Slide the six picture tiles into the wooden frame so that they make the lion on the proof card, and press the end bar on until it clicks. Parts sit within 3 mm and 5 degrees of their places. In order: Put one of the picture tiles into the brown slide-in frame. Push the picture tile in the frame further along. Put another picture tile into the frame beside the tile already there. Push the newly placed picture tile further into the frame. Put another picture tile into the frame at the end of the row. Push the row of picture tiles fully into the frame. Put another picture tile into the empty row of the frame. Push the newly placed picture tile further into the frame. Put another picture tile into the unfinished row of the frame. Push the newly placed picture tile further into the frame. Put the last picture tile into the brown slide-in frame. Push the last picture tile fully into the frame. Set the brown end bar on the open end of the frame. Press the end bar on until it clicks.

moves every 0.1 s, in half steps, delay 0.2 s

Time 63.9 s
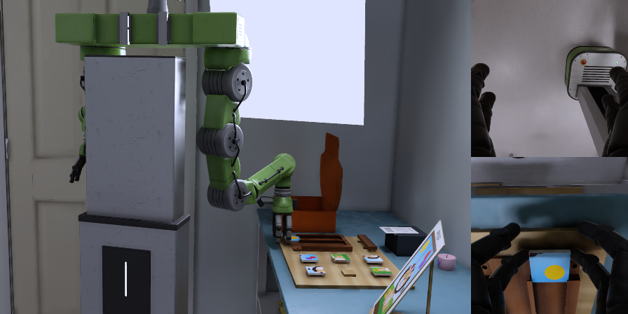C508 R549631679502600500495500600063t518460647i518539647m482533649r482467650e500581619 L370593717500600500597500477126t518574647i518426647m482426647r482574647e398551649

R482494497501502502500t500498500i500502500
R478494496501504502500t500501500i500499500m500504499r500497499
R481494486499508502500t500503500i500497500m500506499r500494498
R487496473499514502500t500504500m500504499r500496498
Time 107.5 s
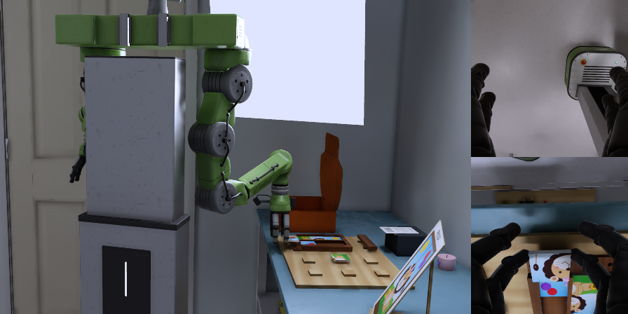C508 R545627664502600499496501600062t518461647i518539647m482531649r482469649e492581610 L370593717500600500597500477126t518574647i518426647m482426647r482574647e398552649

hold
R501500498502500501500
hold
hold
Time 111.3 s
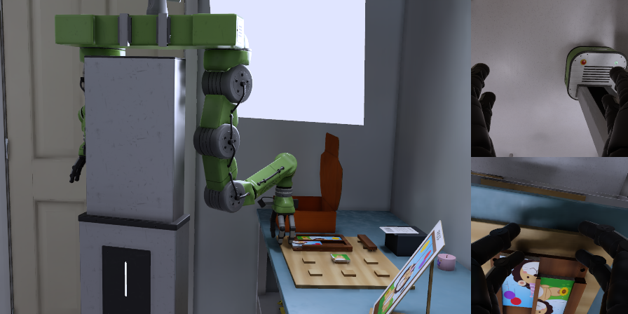C508 R551630673500600500479500598063t518461647i518540647m482539647r482461646e500581618 L370593717500600500597500477126t518574647i518426647m482426647r482574647e398552649

R519500499
hold
hold
R501500498r500500501
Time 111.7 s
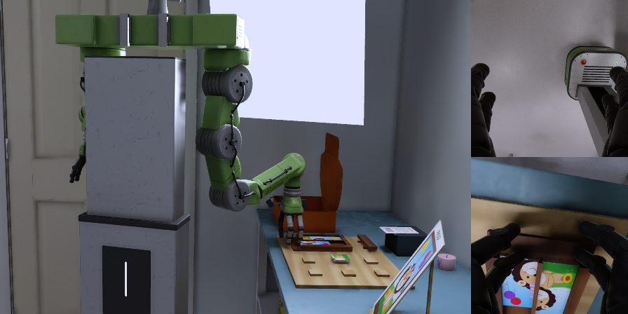C508 R556630674500600500479500598063t518461647i518540647m482539647r482461646e502581620 L370593717500600500597500477126t518574647i518426647m482426647r482574647e398552649

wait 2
R499494498
R497488497
R497480497500498500500
R497476495500492500500
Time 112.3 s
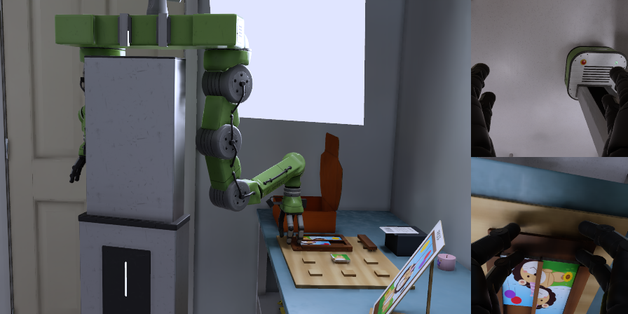C508 R556629673500600500479500598063t518461647i518540647m482539647r482461647e502581620 L370593717500600500597500477126t518574647i518426647m482426647r482574647e398552649

R507478490500478500500
R518486480500460500500
R534492468500438500500
R545498459500418500500
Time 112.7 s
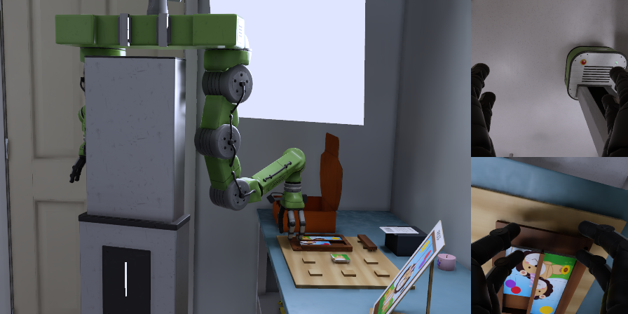C508 R557625672501600500464500593063t518461647i518540647m482539647r482461647e502580620 L370593717500600500597500477126t518574647i518426647m482426647r482574647e398552649

R551500452500404500500
R553500451500400500500
R554498449500396500500
R554498449499396498500
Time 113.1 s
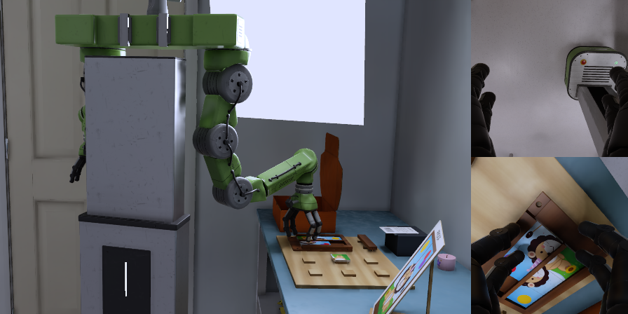C508 R567625663499600501416499554063t518461647i518540647m482539647r482461647e505578621 L370593717500600500597500477126t518574647i518426647m482426647r482574647e398552649

R554498449499396498500
R553498451501396498500
R553498451501396498500
R554498449499396498500
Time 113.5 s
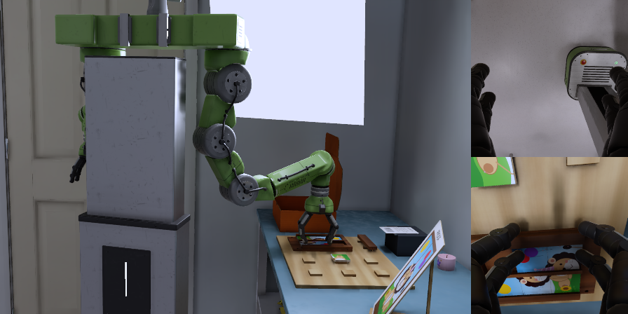C508 R579625653499600501402499483063t518461647i518540647m482539647r482461647e510576622 L370593717500600500597500477126t518574647i518426647m482426647r482574647e398552649

R552498450499398498500
R552498450501398498500
R553498451501398498500
R551500452501402498500
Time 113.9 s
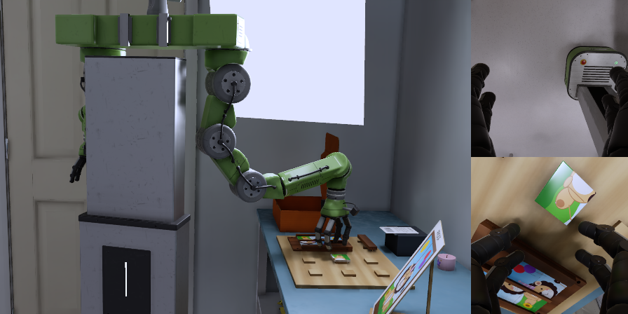C508 R590625643499600500439500421063t518461647i518540647m482539647r482461647e517573622 L370593717500600500597500477126t518574647i518426647m482426647r482574647e398552649

R543498460501416498500
R532498468501434498500
R521498479499458498500
R510498488498480499500
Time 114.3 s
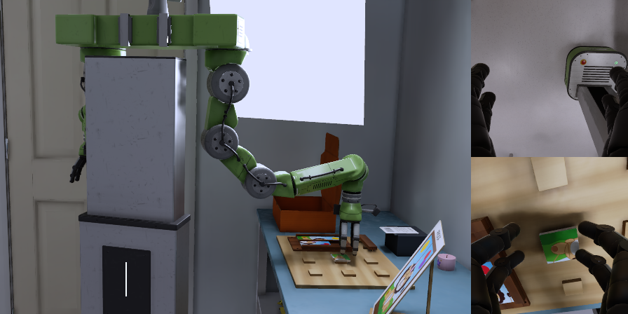C508 R599625634499600501495501400063t518461647i518540647m482539647r482461647e524570621 L371593717500600500597500477126t518574647i518426647m482426647r482574647e398552649

hold
R499498498501498498500
hold
R498500499500500500500
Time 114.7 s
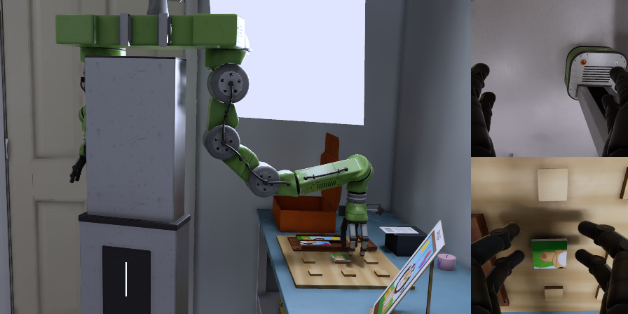C508 R601625633500600500504500400063t518461647i518540647m482539647r482461647e525569621 L371593717500600500597500477126t518574647i518426647m482426647r482574647e398552649

hold
hold
R499504498
R498512499
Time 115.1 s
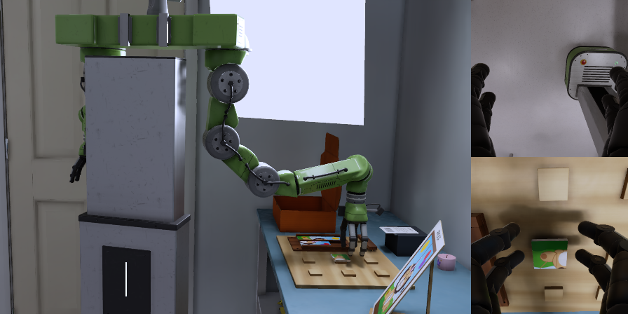C508 R601625633500600500504500400063t518461647i518540647m482539647r482461647e525569621 L371593717500600500597500477126t518574647i518426647m482426647r482574647e398552649

R498522499500502500500
R498528499
R500526500
R500518500
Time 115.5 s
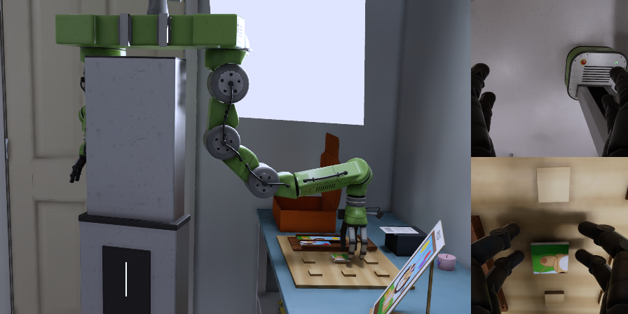C508 R601629633499600500503500400063t518461647i518540647m482539647r482461647e525570621 L370593717500600500597500477126t518574647i518426647m482426647r482574647e398552649

R498508499
hold
hold
hold
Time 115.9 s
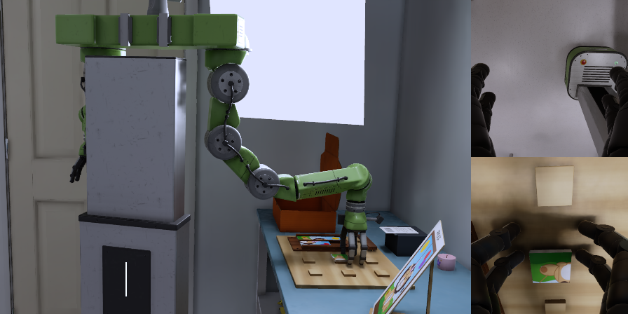C508 R601632633500600500503500400063t518461647i518540647m482539647r482461647e525571621 L371593717500600500597500477126t518574647i518426647m482426647r482574647e398552649

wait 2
Rm500485500r500516500
hold
Rm500485500r500515499
Rm500484498r500517497
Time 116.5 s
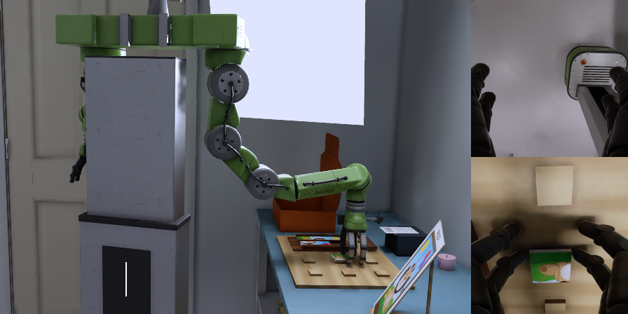C508 R601632633500600500503500400063t518461647i518540647m482532648r482468648e525571621 L371593717500600500597500477126t518574647i518426647m482426647r482574647e398552649

R499500498m500483498r500518497
Rm500483497
Rr500518496
hold
hold
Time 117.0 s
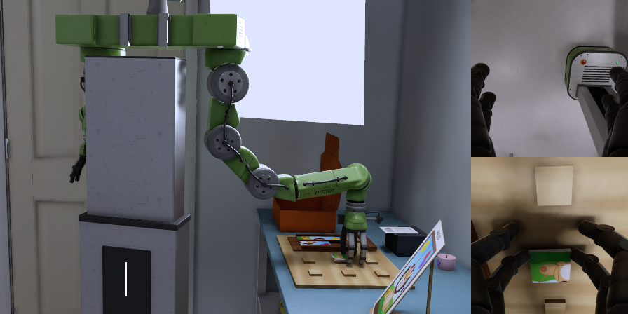C508 R601632633500600500503500400063t518461647i518540647m482532649r482469649e525571621 L370593717500600500597500477126t518574647i518426647m482426647r482574647e398552649

R499494498
R498484499
R498472499501502498500
R496466501500506500500
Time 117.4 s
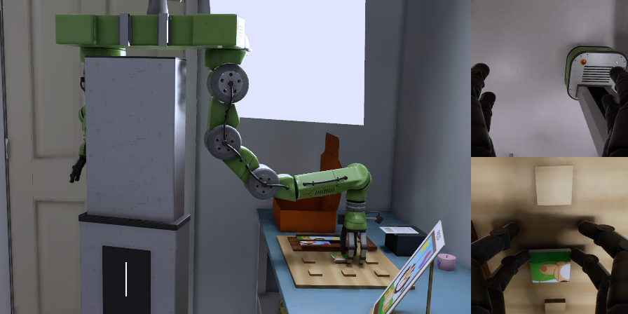C508 R601631633499600500503500400063t518461647i518540647m482532649r482469649e525571621 L371593717500600500597500477126t518574647i518426647m482426647r482574647e398552649

R488468505500520500500
R476476512500538500500
R461486520500562500500
R449496527501580502500
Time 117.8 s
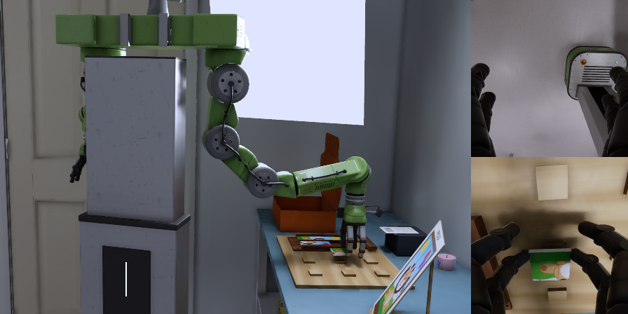C508 R599625634500600500494500400063t518461647i518540647m482532649r482469649e523570621 L371593717500600500597500477126t518574647i518426647m482426647r482574647e398552649

R441500533501594502500
R436500534501600502500
R434498533501604502500
R434500533501604502500
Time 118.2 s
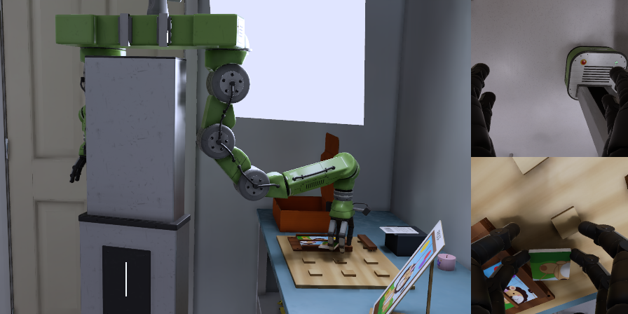C508 R589624640500600500439500421063t518461647i518540647m482532649r482469649e514573621 L370593717500600500597500477126t518574647i518426647m482426647r482574647e398552649

R436500534500604500500
R436500534499604502500
R436500534501604502500
R436500536502604501500
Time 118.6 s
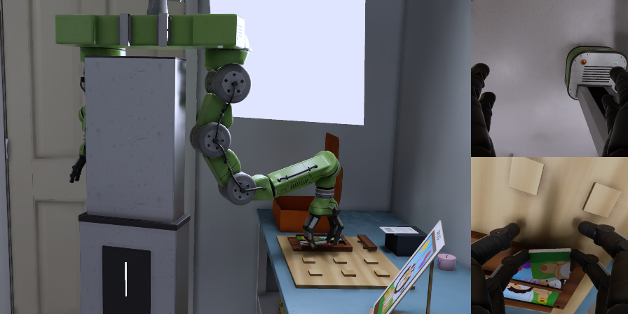C508 R575624647501600501401501483063t518461647i518540647m482532649r482469649e504577619 L370593717500600500597500477126t518574647i518426647m482426647r482574647e398552649

R436500534502604501500
R436500534502604501500
R436500534502604501500
R436500534502604501500
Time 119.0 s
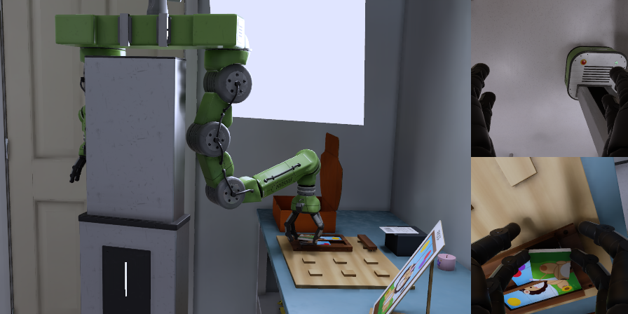C508 R562624655502600501416501554063t518461647i518540647m482532649r482469649e496579615 L370593717500600500597500477126t518574647i518426647m482426647r482574647e398552649

R441500531502596501500
R449500527502584501500
R463504519502560501500
R478508512502540501500
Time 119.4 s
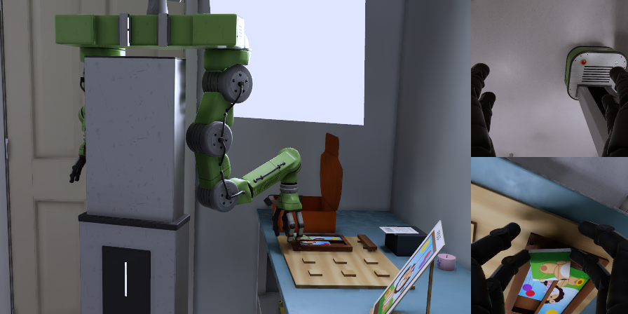C508 R549624662503600500471501596063t518461647i518540647m482532649r482469649e492580611 L370593717500600500597500477126t518574647i518426647m482426647r482574647e398552649

R488512505501520502500
R496512501501508502500
R501508498
R502504499
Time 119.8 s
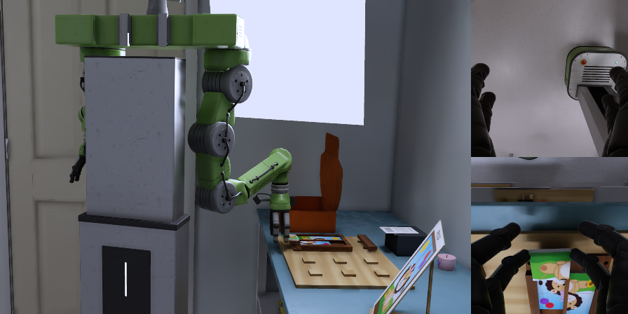C508 R545626664502600499496501600063t518461647i518540647m482532649r482469649e492580610 L370593717500600500597500477126t518574647i518426647m482426647r482574647e398552649

hold
hold
hold
R498502499
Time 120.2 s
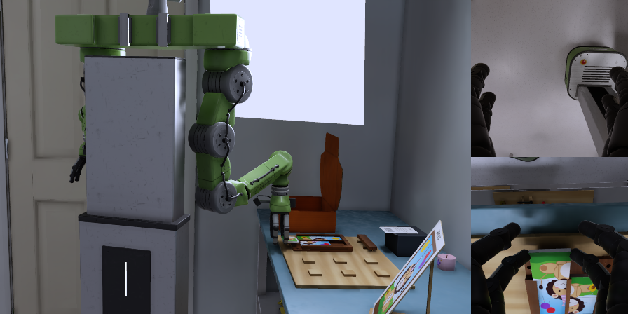C508 R545627664502600500496500600063t518461647i518540647m482532649r482469649e492581610 L370593717500600500597500477126t518574647i518426647m482426647r482574647e398552649

R498506499502500499500
R500510500
R502514499
R507514498
R511512497
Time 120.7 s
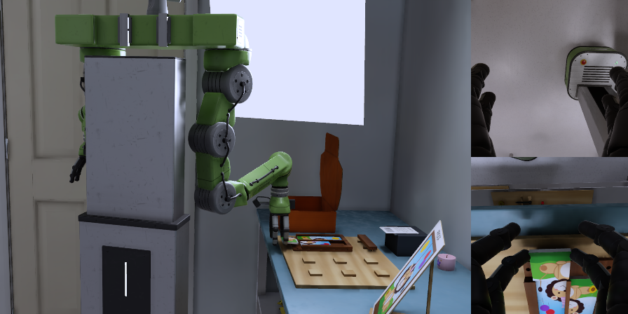C508 R545629664502600501496499600063t518461647i518540647m482532649r482469649e491581609 L370593717500600500597500477126t518574647i518426647m482426647r482574647e398552649

R515508498
R519504499
R515500500
R509500498
